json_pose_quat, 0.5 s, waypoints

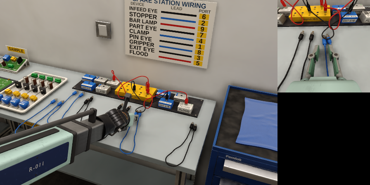R 785 -63 21, 86 6 -51, 6 -100 0, 28. Base. Camera -130 -475 753, 79 33 -52, 39 -92 1
{"arm": {"position": [0.785, -0.063, 0.021], "rotation": [0.017, -0.867, -0.026, -0.497], "gripper": 0.028}, "base": [0.000, 0.000, 0.000]}

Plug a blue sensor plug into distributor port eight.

{"arm": {"position": [0.816, -0.059, 0.019], "rotation": [0.017, -0.868, -0.026, -0.496]}}
